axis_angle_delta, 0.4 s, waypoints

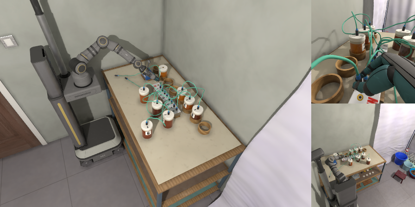R 640 -206 116, 69 1 -72, 0 -100 -1, 3, tips 14 28 104, 13 49 106, 6 38 53. Base. Camera 58 -1353 1187, 30 61 -73, 90 -43 0

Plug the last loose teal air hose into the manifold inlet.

position: -0.1 0.0 -0.5; rotation: -0.09 -0.61 -0.78 2.5; gripper: 0.0; thumb: 0.0 0.9 -0.3; index: 0.2 -0.9 -0.3
